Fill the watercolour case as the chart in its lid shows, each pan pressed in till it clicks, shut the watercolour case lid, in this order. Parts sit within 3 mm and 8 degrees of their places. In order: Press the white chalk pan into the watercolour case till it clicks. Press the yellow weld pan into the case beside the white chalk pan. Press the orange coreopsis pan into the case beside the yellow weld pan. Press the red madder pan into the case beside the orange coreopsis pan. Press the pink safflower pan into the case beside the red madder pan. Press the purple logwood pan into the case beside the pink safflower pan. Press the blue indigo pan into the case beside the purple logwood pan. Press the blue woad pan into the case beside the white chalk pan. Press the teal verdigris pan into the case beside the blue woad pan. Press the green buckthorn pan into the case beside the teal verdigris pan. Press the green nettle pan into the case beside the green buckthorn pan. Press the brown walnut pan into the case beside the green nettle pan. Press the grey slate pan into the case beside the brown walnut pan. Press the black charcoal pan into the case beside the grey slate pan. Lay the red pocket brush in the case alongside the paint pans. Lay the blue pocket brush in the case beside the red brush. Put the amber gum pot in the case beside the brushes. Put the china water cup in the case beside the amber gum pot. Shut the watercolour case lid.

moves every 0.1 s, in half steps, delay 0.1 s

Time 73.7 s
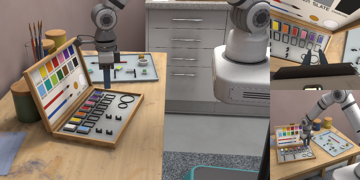C527 R474624499499600500487500599026e536499516

R492500627501466498500
R469500625501466498500
R451500620502466501500
R433500611502466501500
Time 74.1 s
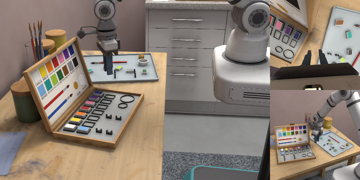C527 R471624526500600499463501593026e535497529

R423502605501466498500
R420508594501472498500
R428518582502484501500
R449526560501492503500
